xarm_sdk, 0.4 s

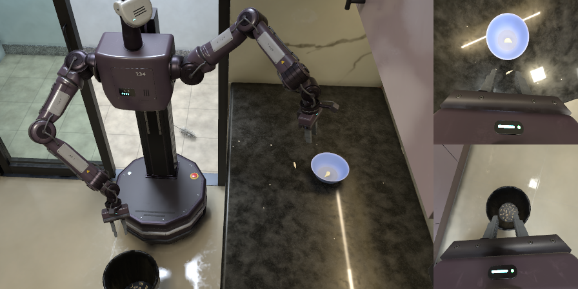R 472 -74 533, 45 17 -87, 34 -94 0, 33. L 311 689 1018, 10 19 -98, 88 -47 0, 40. Camera 1419 399 2140, -68 -4 -73, -6 100 0
right.set_servo_cartesian([471.6, -74.4, 533.4, -179.7, -29.0, 20.0])
right.set_gripper_position(255)
left.set_servo_cartesian([310.9, 688.7, 1018.5, 180.0, -12.1, 62.2])
left.set_gripper_position(313)

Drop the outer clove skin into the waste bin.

right.set_servo_cartesian([467.5, -76.1, 547.8, -179.7, -28.9, 19.9])
left.set_servo_cartesian([311.3, 688.8, 1018.3, 180.0, -12.1, 62.2])
